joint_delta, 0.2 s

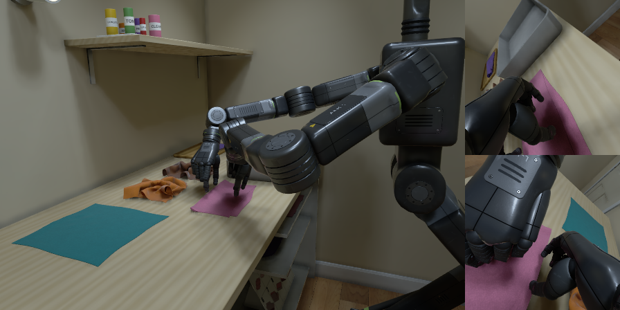R joints 75 -7 -79 31 103 -64 -62, 560 105 839, -3 -2 -100, -1 100 -2, 32, tips 15 14 124, 15 79 126, 6 44 74, -10 40 66, -21 39 59. L joints 56 41 -65 99 79 -59 -43, 463 99 835, 18 2 -98, -5 100 1, 32, tips 15 -14 124, 15 -80 125, 6 -44 74, -10 -40 66, -21 -39 59. Torso joints 295. Base. Camera 100 1043 1191, 37 -90 -24, -93 -37 -2

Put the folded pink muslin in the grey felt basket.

R497513493533489518515499t500501500i500500500m500500500r500500500l501500501 L498502498506487505504499t500500500i500501500m500500500r500500500l500500500 B500500500
